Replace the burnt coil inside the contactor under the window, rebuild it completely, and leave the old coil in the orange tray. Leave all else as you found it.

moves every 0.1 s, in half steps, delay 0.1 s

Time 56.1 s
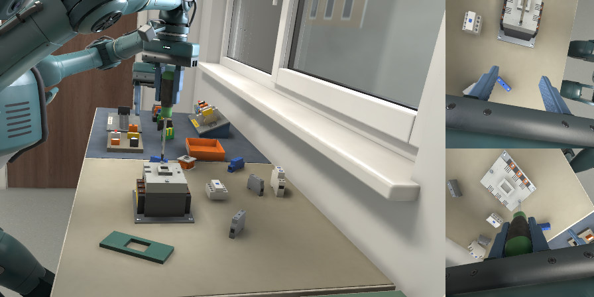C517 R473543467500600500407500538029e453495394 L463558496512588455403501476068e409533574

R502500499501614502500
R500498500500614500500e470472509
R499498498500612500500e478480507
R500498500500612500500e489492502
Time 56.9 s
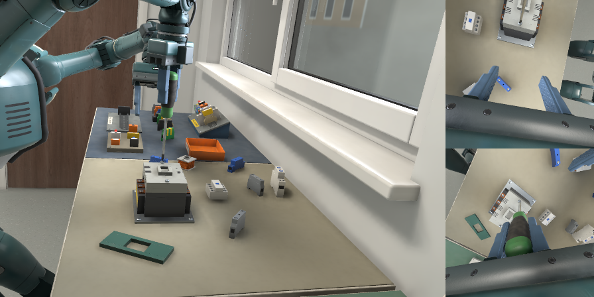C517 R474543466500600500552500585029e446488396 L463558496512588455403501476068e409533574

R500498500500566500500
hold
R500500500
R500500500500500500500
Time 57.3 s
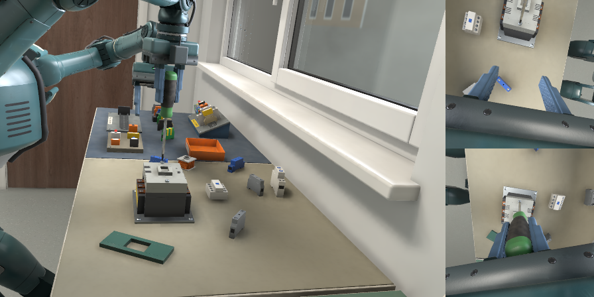C517 R473543466500600500581500558029e446488396 L463558496512588455403501476068e409532574

R500500500
R499508498
R499516498500492500500
R500512500500452500500
R500506500500410500500
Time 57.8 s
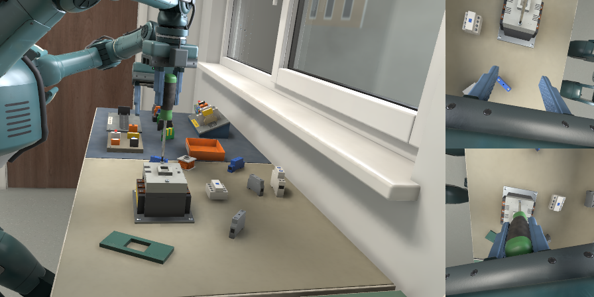C517 R473544466500600500577500564029e446488395 L463558495512588455403501476068e409532574

R501506502500390500500e531532492
R501506502501386502500
R501506502500384500500e526530496
R500506500500384500500
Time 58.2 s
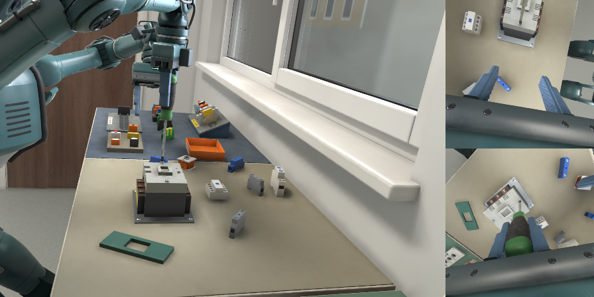C517 R473544466500600500506500600029e452494394 L463558496512588455403501476068e409533574

R500506500500384500500e522528498
R500506500500386500500
R500506500500386500500
R500506500498384501500e520528502
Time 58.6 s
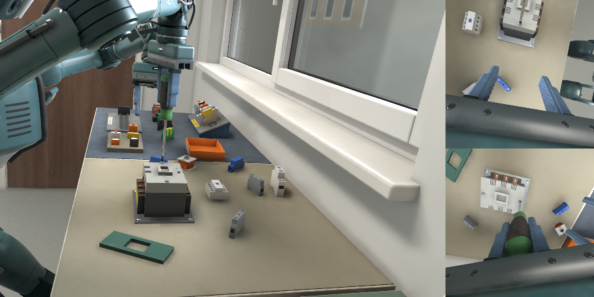C517 R473544466501600500428500569029e457500393 L463558496512588455403501476068e409533574

R501506502498384501500
R498508501500384500500e515526502
R498508501500386500500e513524501
R498508501500386500500e514526503
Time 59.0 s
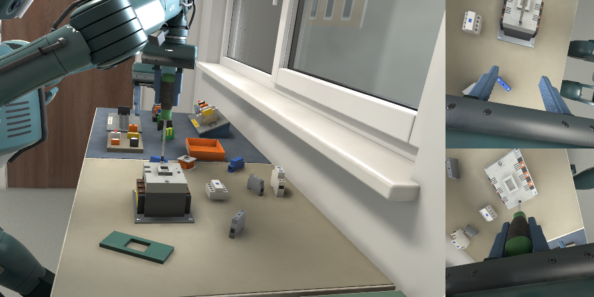C517 R473544466501600500401501490029e461506394 L463558495512588455403501476068e409533574

R500508500498384501500e514528503
R500508500499384503500e507512500
R499508498501386502500e504506495
R499508498500384500500e501502497
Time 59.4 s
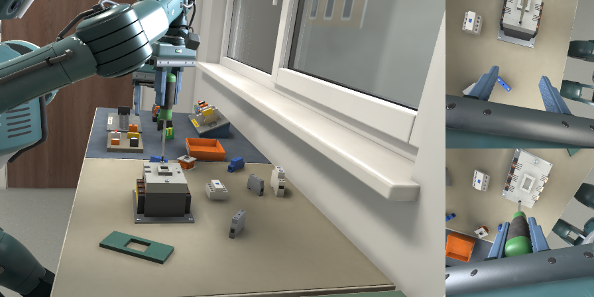C517 R473544466500600500443500418029e462509394 L463558495512588455403501476068e409533574

R500508500498384501500e502506499
R500508500498384501500e504506502
R500508500500384500500e502502499
R499506498500392500500e504506500
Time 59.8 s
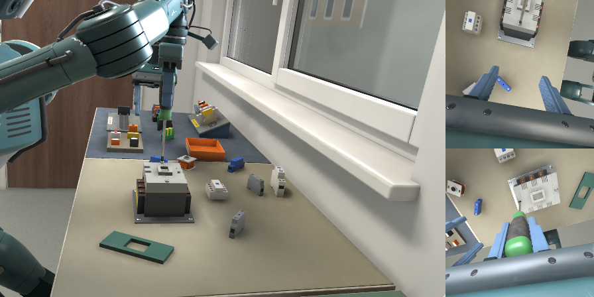C517 R473544466500600500526500404029e463509394 L463558496512588455403501476068e409533574

R500498500500434500500
R500492500498484501500e495492503
R500490500498542501500e480468498
R498494501500590500500e478462495
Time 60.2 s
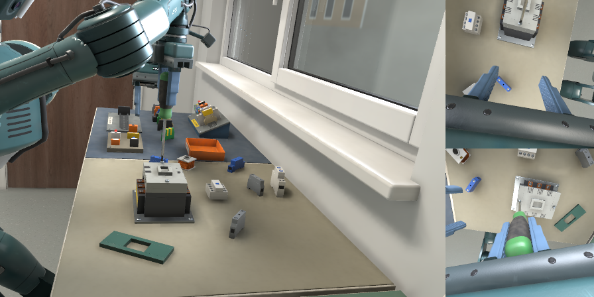C517 R473543466500600500556500417029e463509394 L463558496512588455403501476068e409533574

R500498500502610499500
R500500500500612500500e483474496
R500498500501612502500
R499498503500612500500e479472501
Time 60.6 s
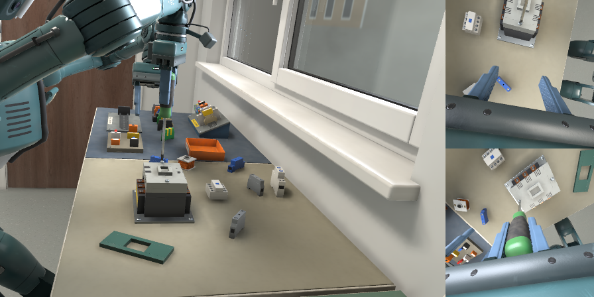C517 R473543466500600500478500403029e458502393 L463558495512588455403501476068e409533574

R501500502498614501500
R500498500498614501500
R500500500500614500500
R500500500500612500500e479476501
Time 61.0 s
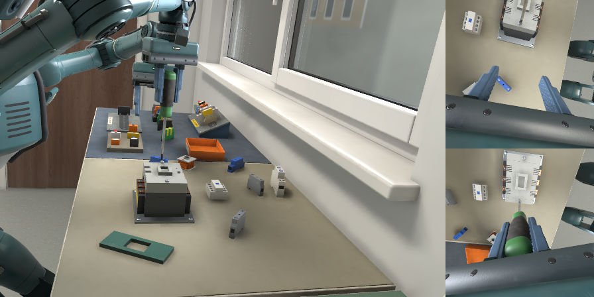C517 R473543467500600500411500454029e455497394 L463558496512588455403501476068e409533574

R500500500501612502500
R500498500500614500500e474472504
R502500499500614500500
R500498500500612500500e472472508
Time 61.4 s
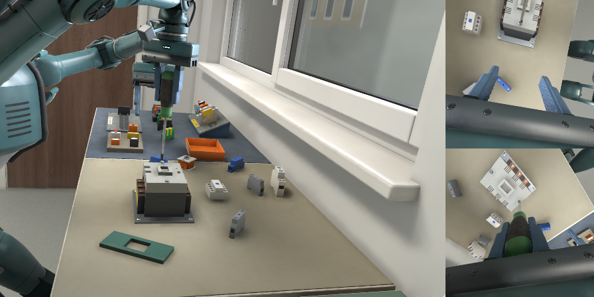C517 R473543466500600500407500538029e450492395 L463558495512588455403501476068e409533574

R500498500501612502500e483484506
R500498500500614500500e494496502
R502500499500614500500
R502500499501614502500e498498501
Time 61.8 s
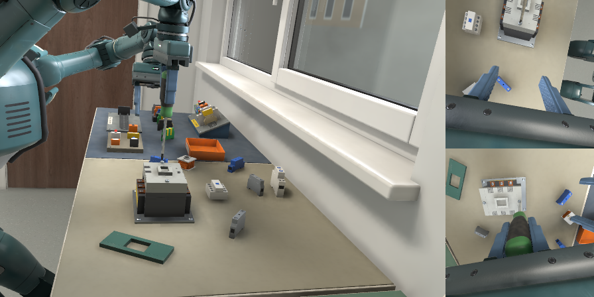C517 R473543466500600500469500595029e446488396 L463558496512588455403501476068e409533574

R499500498501612502500e503502498
R501500497498612501500e503502498
R499498498498614501500e502502499
R500500500500606500500
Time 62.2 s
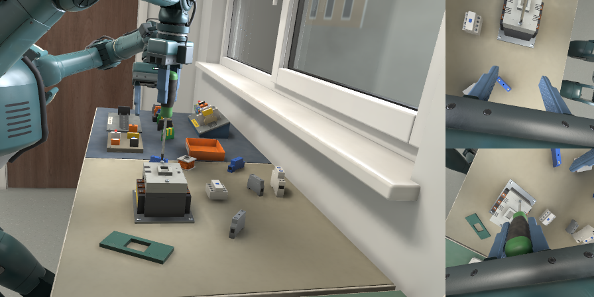C517 R473543466500600500552500585029e446488396 L463558495512588455403501476068e409533574

R500500500500566500500
hold
hold
R500500500500500500500
